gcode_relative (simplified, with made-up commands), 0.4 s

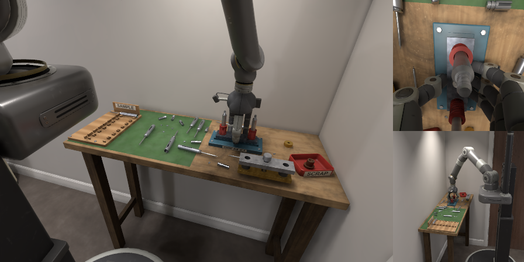R 476 -400 862, 0 0 -100, 100 -10 0, 38, tips 0 -31 175, 30 30 178, 0 30 178, -30 30 178. Base. Camera -189 -354 1254, 85 14 -51, 18 -98 2

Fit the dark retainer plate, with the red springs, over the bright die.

G91 G1 X0.3 Y-0.4 Z-1.7 A0.0 B0.0 C0.0 S44.7
M100 (thumb) 0.0 -31.4 10.4
M100 (index) 0.0 18.9 4.5
M100 (middle) 0.0 19.5 4.5
M100 (ring) 0.0 19.4 4.5
